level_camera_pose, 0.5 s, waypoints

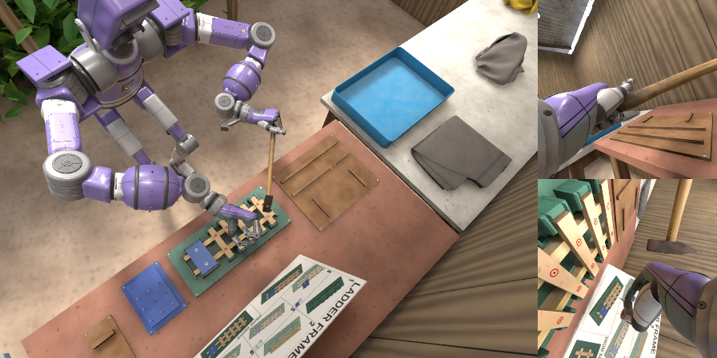R 15 857 192, 28 41 -87, 95 -1 31, 0, tips 18 40 106, 19 51 108, 6 44 67, -10 42 60. L 114 885 570, 66 62 -41, -69 72 -4, 0, tips 64 -97 79, 22 -37 62, 5 -41 52, -12 -41 48. Base. Camera 1770, 7 90 42, 100 -8 0
R504714298528541413595499531000t500500500i500500500m500500500r500500500 L529721392566562459431572496000t500500500i500500500m500500500r500500500 B500500500

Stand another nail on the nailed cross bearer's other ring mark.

R499714303t500503499i500498499m500500501 L528721394545578458415552504000t500501501i500498497m500496500r500499499
